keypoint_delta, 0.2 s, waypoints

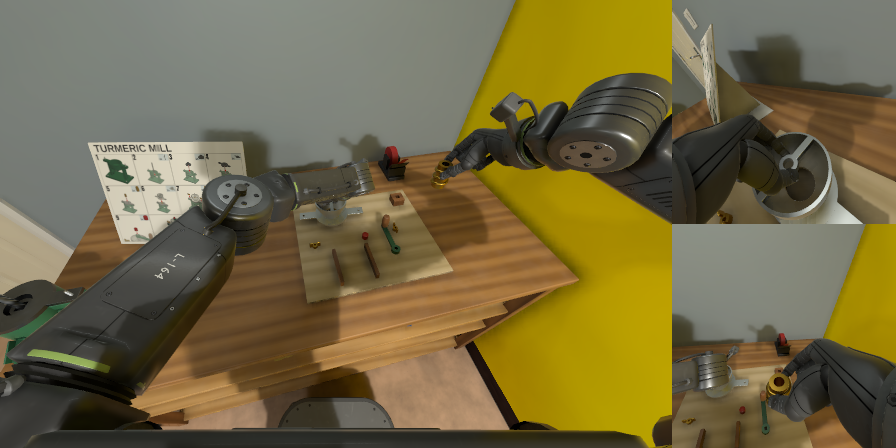R 198 253 351, -52 84 18, 33 0 94, 12, tips 12 23 104, 13 56 105, 6 38 52, -9 36 47, -18 35 43. L -18 504 537, 11 93 36, 95 0 -30, 8, tips 12 -25 104, 13 -53 105, 6 -38 52, -8 -36 47, -18 -35 43. Base. Head 0 49. Camera 599, 0 76 65, 100 0 0

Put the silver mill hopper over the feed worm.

R494500501503501509495501488t506538480i508461477m500500500r500499500l500500500 L481462486499501498515500496t506462478i509540474m500500500r500501501l500500500 B500500500 E500500
